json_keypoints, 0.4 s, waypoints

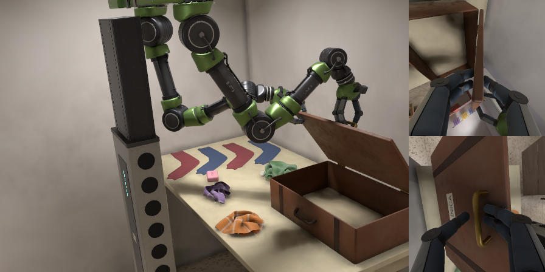R 538 -403 368, -23 -26 -94, -97 0 24, 24, tips 0 -22 145, 12 21 147, -12 18 146. L 502 -194 354, 48 -57 -66, 81 0 59, 9, tips 0 15 145, 12 -11 147, -12 -11 147. Base. Camera -450 -1434 815, 38 87 -31, 90 -42 -9
{"right": {"points": [565.5, -371.3, 480.1, 559.4, -402.6, 362.4, 516.8, -402.4, 372.7], "thumb": [0.0, -21.7, 145.5], "index": [11.5, 20.7, 146.5], "middle": [-11.5, 17.7, 145.6]}, "left": {"points": [444.9, -125.3, 434.2, 514.1, -194.2, 363.0, 490.6, -194.2, 346.0], "thumb": [0.0, 14.8, 144.6], "index": [11.5, -11.4, 146.7], "middle": [-11.5, -11.3, 146.8]}, "base": [0.0, 0.0, 0.000]}

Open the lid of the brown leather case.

{"right": {"points": [557.9, -361.9, 533.4, 563.1, -392.8, 414.8, 513.5, -392.8, 423.3], "thumb": [0.0, -22.0, 145.5], "index": [11.5, 21.1, 146.5], "middle": [-11.5, 29.2, 147.6]}, "left": {"points": [445.3, -125.2, 436.1, 511.3, -194.1, 362.6, 495.1, -194.1, 350.8], "thumb": [0.0, 3.8, 139.9], "index": [11.5, 0.3, 142.4], "middle": [-11.5, 0.4, 142.5]}, "base": [0.1, 0.0, 0.000]}
